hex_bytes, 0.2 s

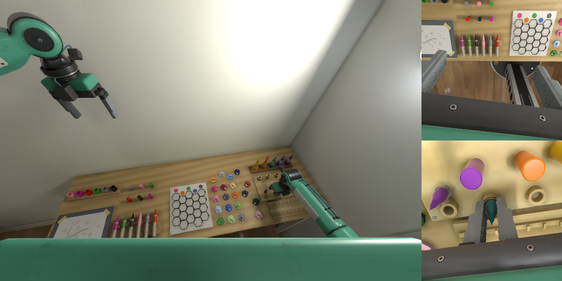R 393 872 333, 0 100 0, 98 0 18, 14. L -366 303 369, 0 100 0, 100 0 0, 110. Base. Head 0 49. Camera 902, 0 76 65, 100 0 0

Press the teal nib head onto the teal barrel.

7FF809770800800800EBB800800800800800800000800800800800800
